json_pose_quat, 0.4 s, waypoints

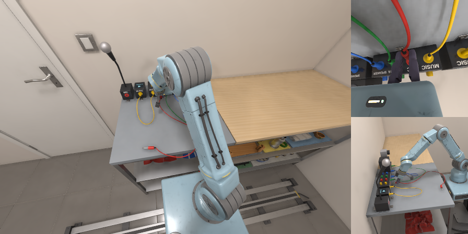R 638 161 47, 46 0 -89, 1 100 0, 13. Camera 17 171 535, 65 -12 -75, -18 -98 0
{"arm": {"position": [0.638, 0.161, 0.047], "rotation": [0.235, 0.005, 0.972, 0.000], "gripper": 0.013}}

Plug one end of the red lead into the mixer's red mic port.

{"arm": {"position": [0.655, 0.159, 0.047], "rotation": [0.239, 0.005, 0.971, 0.000], "gripper": 0.000}}
